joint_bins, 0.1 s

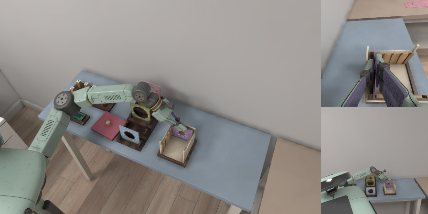R joints 11 103 79 81 65 55 22, 501 -629 1018, -25 -71 -65, -92 38 -7, 3. Torso joints 582. Base. Camera -169 -607 1996, 62 7 -78, 6 -100 -4

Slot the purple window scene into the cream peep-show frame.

128 128 128 128 128 128 128 0 128 128 128 128
